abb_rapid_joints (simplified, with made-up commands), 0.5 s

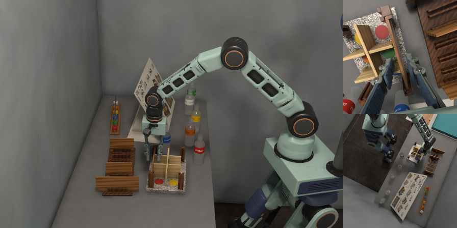R joints 19 43 -5 90 5 47 -100, 542 -210 99, 1 0 -100, 96 -28 1, 30. Torso joints 380. Base. Camera 805 1112 1110, -21 -83 -51, -97 22 4
MoveAbsJ [18.8,43.4,-5.3,89.6,5.5,46.9,-100.3], v10, fine, tool0;
g_MoveTo 30.0;
Set_torso [379.6];
Set_base [0.0,0.0,0.0];

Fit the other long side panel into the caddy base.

MoveAbsJ [13.9,42.3,-9.4,85.4,8.1,52.6,-82.8], v100, fine, tool0;
